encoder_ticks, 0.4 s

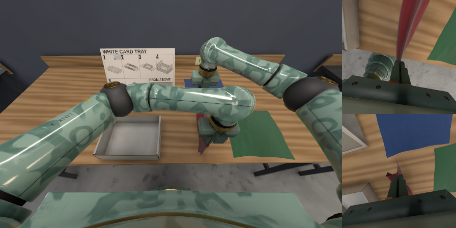R joints 83 26 -77 79 114 -114 90, 550 -143 164, 0 1 -100, -1 -100 -1, 2. L joints 80 -13 -86 92 116 -121 145, 308 -141 164, 0 0 -100, 0 -100 0, 2. Torso joints 343. Base. Head 0 54. Camera 137 0 570, 58 0 -81, 0 -100 0
2989,2344,1170,2951,3350,746,3073,2,2961,1901,1067,3098,3367,670,3698,2,343,0,0,2048,2049,2666

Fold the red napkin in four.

3005,2345,1168,2955,3372,732,3084,3,2983,1895,1072,3093,3390,669,3706,3,343,0,0,2048,2049,2666
